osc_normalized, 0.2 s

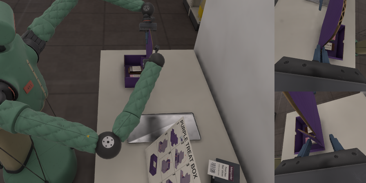R 779 258 170, -10 71 -70, 99 14 0, 60. L 756 457 199, 9 -64 -76, -99 -14 0, 3. Base. Camera 727 -914 1103, -1 71 -71, 100 6 5

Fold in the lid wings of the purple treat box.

[0.007, 0.051, -0.041, 0.098, 0.014, 0.009, 0.54, 0.000, 0.000, 0.000, 0.000, 0.000, 0.000, 0.99, 0.000, 0.000, 0.000]
